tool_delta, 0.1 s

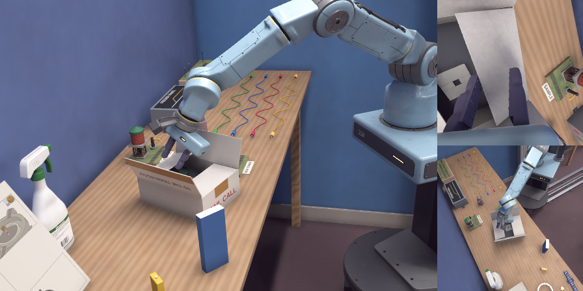R -166 535 1070, -53 85 1, -73 -46 51, 35. Base. Camera 642, -3 44 90, 100 8 0

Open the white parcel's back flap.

R502519491517517506499 B500500500
